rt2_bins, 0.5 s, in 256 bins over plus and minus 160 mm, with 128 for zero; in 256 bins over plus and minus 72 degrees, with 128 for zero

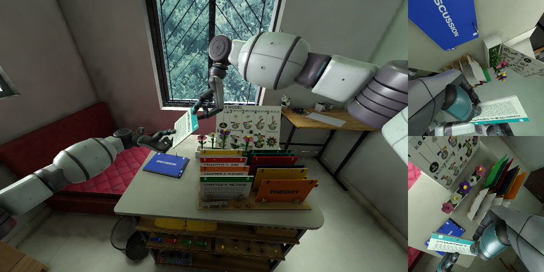R 794 27 338, -5 77 -63, -19 -63 -75, 0, tips 21 44 153, 24 72 155, 9 55 79. L 794 140 238, -2 -81 58, 23 56 79, 0, tips 22 -48 153, 28 -66 155, 9 -54 80. Base. Head 0 32. Camera 243 0 571, 85 0 -53, 0 -100 0

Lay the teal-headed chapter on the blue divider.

0 129 106 140 116 117 145 255 128 128 128 128 128 128 128 127 135 118 143 116 142 137 149 255 128 128 128 128 128 128 128 126 127 128 128 128 128 128
